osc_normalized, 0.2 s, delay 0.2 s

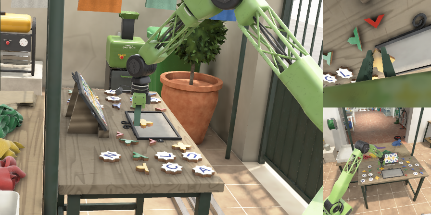R 914 -56 58, 0 0 -100, 58 -82 0, 21. Base. Camera -63 1502 699, 47 -83 -29, -85 -51 9

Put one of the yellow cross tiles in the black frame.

[0.004, -0.221, -0.003, -0.007, 0.003, 0.073, 0.82, 0.000, 0.000, 0.000]
